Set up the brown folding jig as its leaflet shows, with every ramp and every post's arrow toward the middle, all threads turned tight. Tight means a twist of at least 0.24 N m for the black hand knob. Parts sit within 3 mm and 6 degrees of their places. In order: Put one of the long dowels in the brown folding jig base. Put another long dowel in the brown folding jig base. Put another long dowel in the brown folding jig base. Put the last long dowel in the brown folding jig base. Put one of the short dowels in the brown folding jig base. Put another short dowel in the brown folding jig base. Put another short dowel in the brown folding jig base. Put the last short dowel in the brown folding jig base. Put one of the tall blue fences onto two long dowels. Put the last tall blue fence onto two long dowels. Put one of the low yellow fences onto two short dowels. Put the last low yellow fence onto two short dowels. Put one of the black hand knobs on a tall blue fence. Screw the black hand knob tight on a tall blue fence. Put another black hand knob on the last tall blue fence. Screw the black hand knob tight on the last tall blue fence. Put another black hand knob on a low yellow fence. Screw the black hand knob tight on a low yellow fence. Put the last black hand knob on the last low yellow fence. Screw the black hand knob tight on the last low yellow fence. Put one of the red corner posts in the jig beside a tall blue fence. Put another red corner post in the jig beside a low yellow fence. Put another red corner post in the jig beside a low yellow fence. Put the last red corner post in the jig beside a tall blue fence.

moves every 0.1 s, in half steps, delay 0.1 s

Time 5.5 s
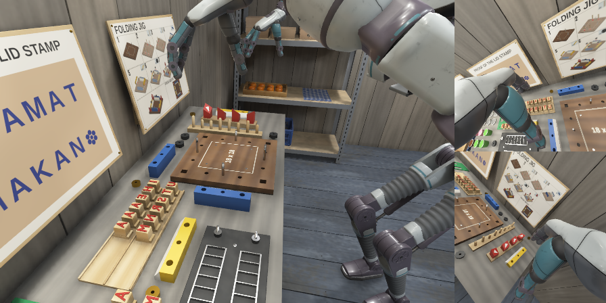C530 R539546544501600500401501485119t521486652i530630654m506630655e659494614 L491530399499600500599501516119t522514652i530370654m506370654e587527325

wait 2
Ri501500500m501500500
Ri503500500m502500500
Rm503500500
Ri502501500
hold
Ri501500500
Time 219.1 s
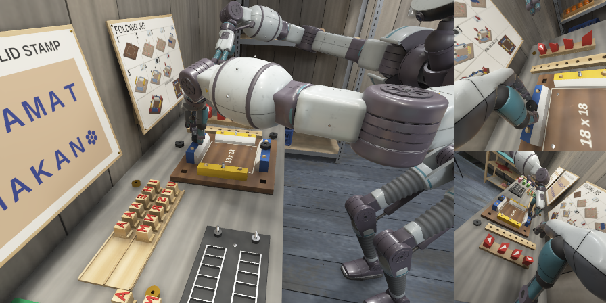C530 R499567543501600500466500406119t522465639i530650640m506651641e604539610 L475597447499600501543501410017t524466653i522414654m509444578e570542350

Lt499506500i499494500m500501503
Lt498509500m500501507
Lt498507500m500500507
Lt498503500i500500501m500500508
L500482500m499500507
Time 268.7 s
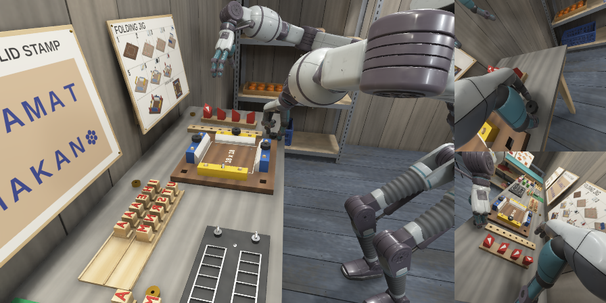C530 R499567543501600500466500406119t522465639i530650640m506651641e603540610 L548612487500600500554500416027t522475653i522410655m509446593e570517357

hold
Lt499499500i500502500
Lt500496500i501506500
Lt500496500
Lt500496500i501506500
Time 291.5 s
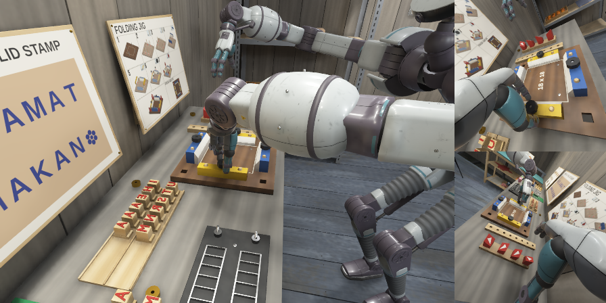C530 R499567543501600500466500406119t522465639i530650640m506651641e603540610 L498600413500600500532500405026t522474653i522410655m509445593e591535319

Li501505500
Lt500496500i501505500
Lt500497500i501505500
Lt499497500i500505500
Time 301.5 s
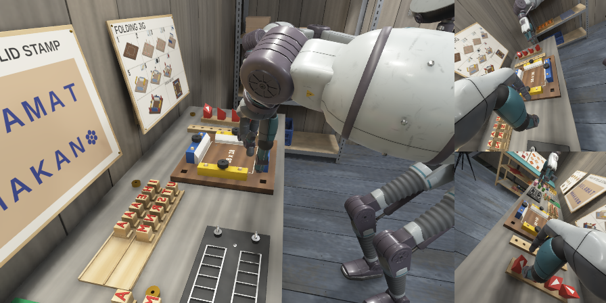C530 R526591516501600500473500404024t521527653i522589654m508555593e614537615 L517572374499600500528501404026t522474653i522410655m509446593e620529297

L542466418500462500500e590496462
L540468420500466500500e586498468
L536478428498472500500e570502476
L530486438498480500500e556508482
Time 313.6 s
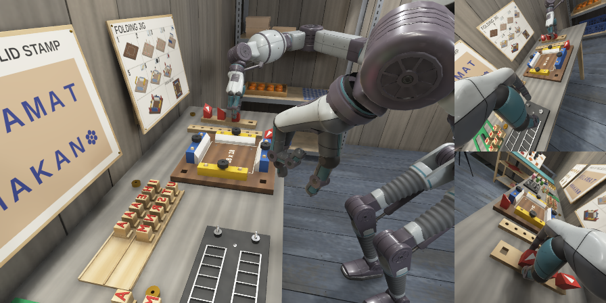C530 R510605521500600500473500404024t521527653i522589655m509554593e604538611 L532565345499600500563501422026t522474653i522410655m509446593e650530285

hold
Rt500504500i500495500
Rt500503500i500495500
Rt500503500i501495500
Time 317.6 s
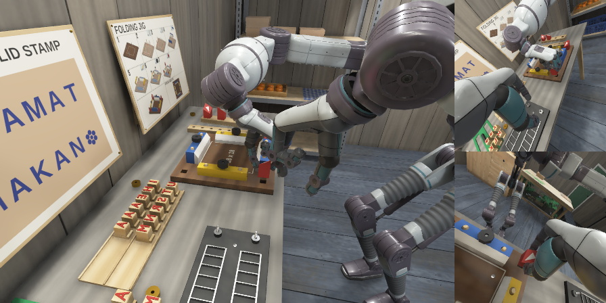C530 R528599407501600501598499480013t521535653i523581655m509556579e542534508 L532565345499600500563501422026t522474653i522410655m509446593e650531285

hold
hold
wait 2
R500502500
R500506500500502498500t504522494
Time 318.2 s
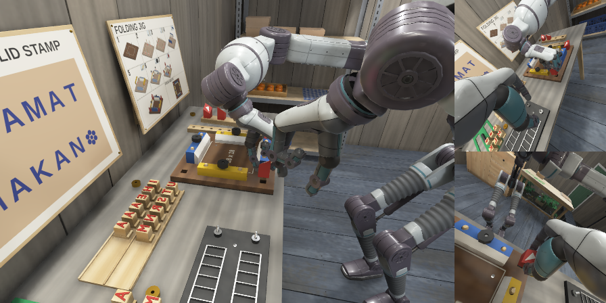C530 R528599407500600501598500480013t521535653i523581655m509556579e542534508 L532565345499600500563501422026t522474653i522410655m509446593e650531285

R500510500
R500510500
R500510500
R500510500
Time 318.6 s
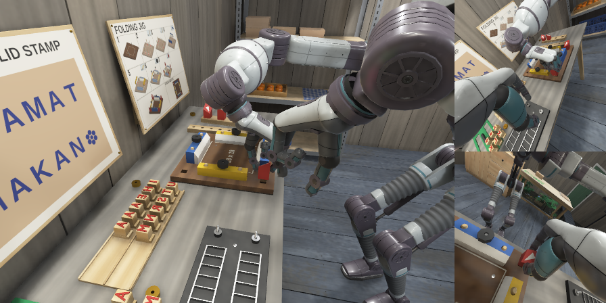C530 R528601407501600501598499479013t522534653i523580655m509556579e542535508 L532565345499600500563501422026t522474653i522410655m509446593e650531285

R500508500
R500508500
R500510500e500498498
R500510500
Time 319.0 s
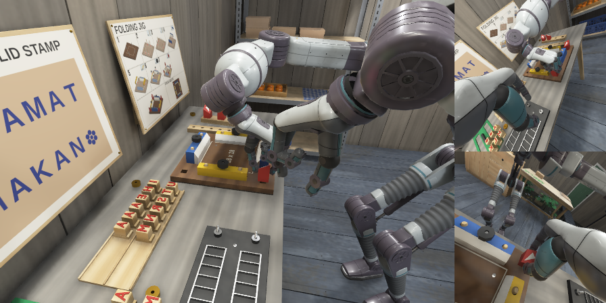C530 R528603407501600501598499479013t522534653i523580655m509556579e542536508 L532565345499600500563501422026t522474653i522410655m509446593e650531285

R500508500
R500510502
hold
R500502500
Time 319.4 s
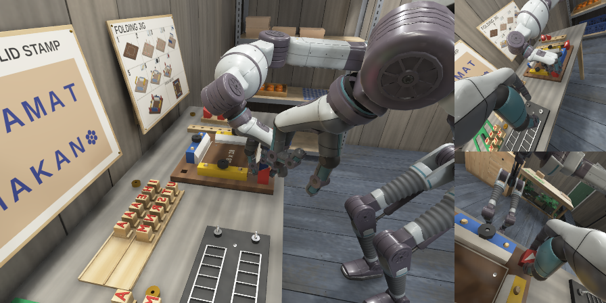C530 R528605407501600501598499480013t522534653i523580655m509556579e542537508 L532565345499600500563501422026t522474653i522410655m509446593e650531285

R500502500
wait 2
Rt501511497i502488497
Rt500499500i500499500
Ri500501500
hold
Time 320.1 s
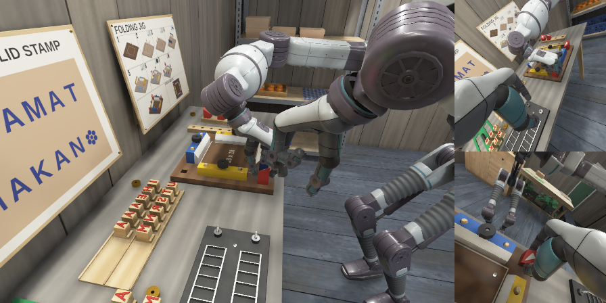C530 R528605407501600501598499480016t522532653i523582655m509556579e542537508 L532565345499600500563501422026t522474653i522410655m509446593e650531285

Rt501500500i500501500
Rt500499500
Rt500495500i499505500m500500501
Rt500493500i499507499m500499506
Rt500496500m500500507
Ri500502500m500500507
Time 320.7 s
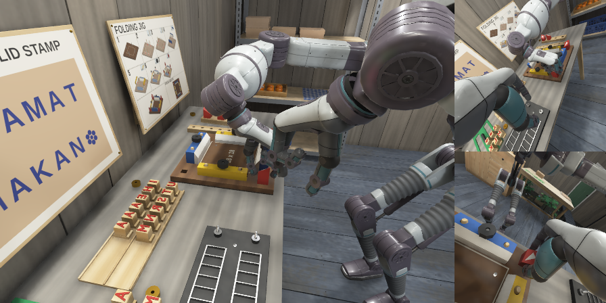C530 R528605407501600501598499479023t522528653i522587655m509555581e542537508 L532565345499600500563501422026t522474653i522410655m509446593e650531285

R500486500m500500507
R500462500m500499506
R496446516500504500500m500500503e502470516
R488442542500512500500m500500502e506462548
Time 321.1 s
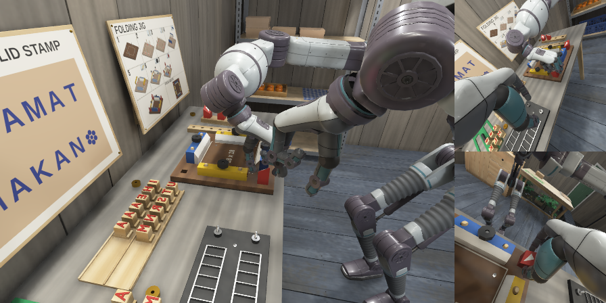C530 R527601407501600501598499479025t522527653i522589655m509554591e542536508 L532565345499600500563501422026t522474653i522410655m509446593e650531285

R480454572502520498500e508472574
R474474592504526498500e512484592
R469494600504534498500e515492602
R467496602504538500500e523492610
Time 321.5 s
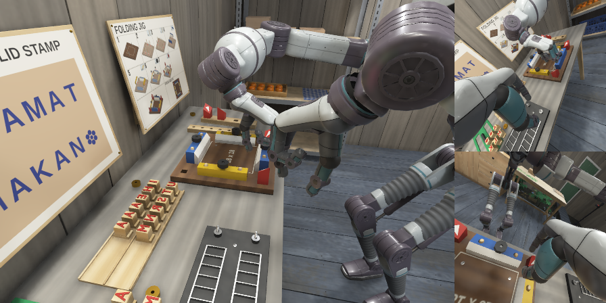C530 R524592421502600502594499466025t522527653i522589655m509554592e544530523 L532565345499600500563501422026t522474653i522410655m509446593e650531285

R470498602506540500500e527496606
R470496602506544500500e533492604
R469498602506548500500e539492604
R469496602506548500500e542490596
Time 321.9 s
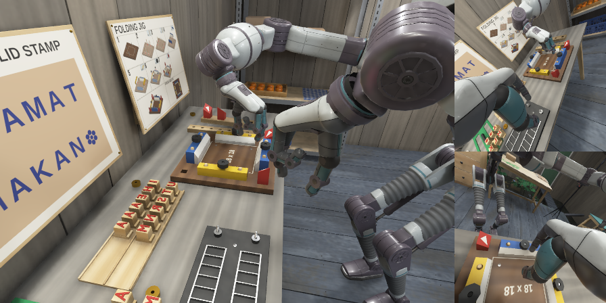C530 R517591443502600505579501439025t522527653i522589655m509554592e550528546 L532565345499600501563501422026t522474653i522410655m509446593e650531285

R469500602506548502500e548492592
R469496600506550504500e552492592
R471498600508550504500e554494586
R470496600508550504500e554488576
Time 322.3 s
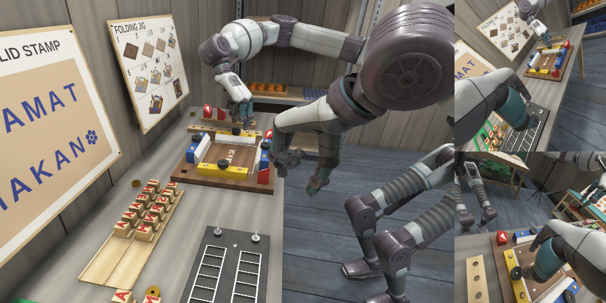C530 R511591466504600509551506414025t522527653i522589655m509554592e560526568 L532565345499600501563501422026t522474653i522410655m509446593e650531285

R469498602508548504500e558490574
R469498602506546504500e556496568
R469498600506544506500e556494562
R469498600508542506500
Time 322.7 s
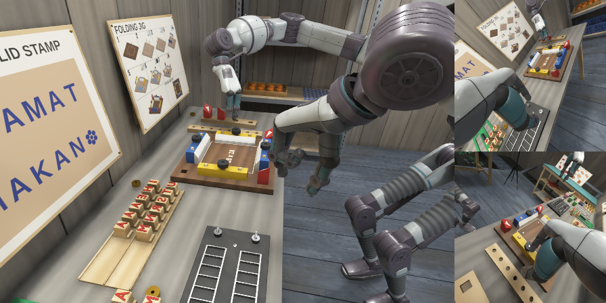C530 R505590488505599513516512402025t522527653i522589655m509554592e573524584 L532565345499600501563501422026t522474653i522410655m509446593e650531285

R471498600508538506500
R470498600506534506500e546506544
R472504592506528506500e540504536
R478508576504522504500e530504526
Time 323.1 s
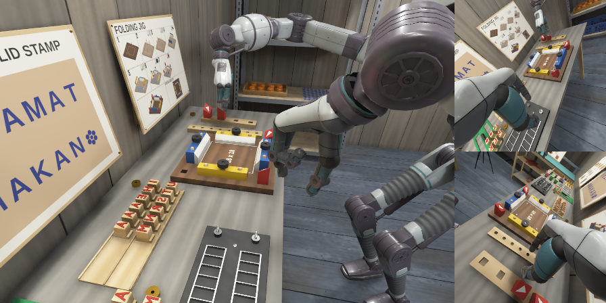C530 R498590511506598517486517402025t522527653i522589655m509554592e584525595 L532565345499600500563501422026t522474653i522410655m509446593e650531285

R484514554504514504500
R490520532502508502500
R494518516
hold
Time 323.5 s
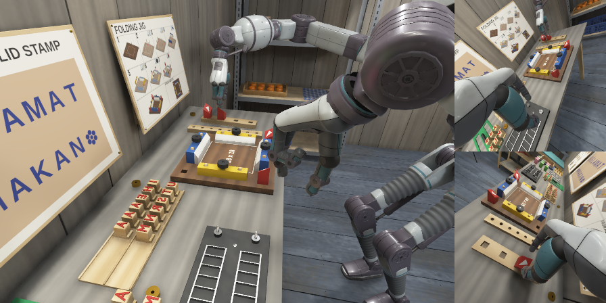C530 R495593524506598518474519405025t522527653i522589655m509554592e589527599 L532565345499600500563501422026t522474653i522410655m509446593e650531285

hold
hold
hold
hold
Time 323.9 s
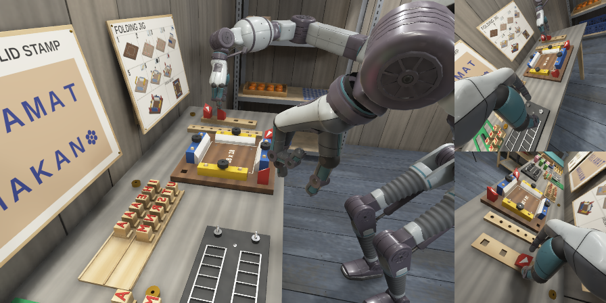C530 R494594524506598518474519405025t522527653i522589655m509554592e589527599 L532565345499600500563501422026t522474653i522410655m509446593e650531285

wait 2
R500518500
R500538500502502500500
R500546502
R500542500e498510500
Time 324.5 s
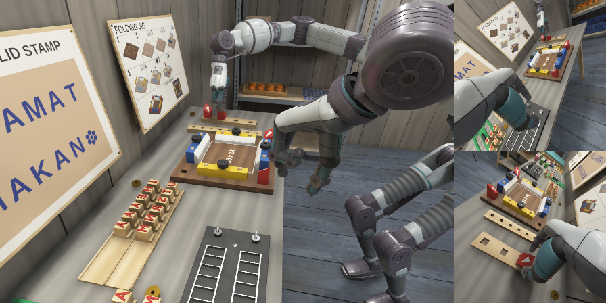C530 R495598524506598519474519406025t522527653i522589655m509554592e588528599 L532565345499600500563501422026t522474653i522410655m509446593e650531285

R500534500e500502500
R500522500
R500510500
hold
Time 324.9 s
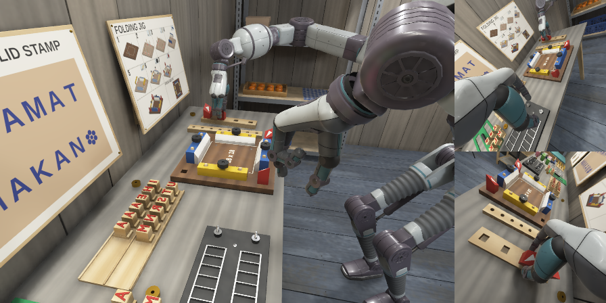C530 R494605524506598519473520406025t522527653i522589655m509554591e588530599 L532565345499600500563501422026t522474653i522410655m509446593e650531285

R500508502500500500500m499500502
Rm499500503
Rt500501500i500499500
Rt500504500i500496500m500501502
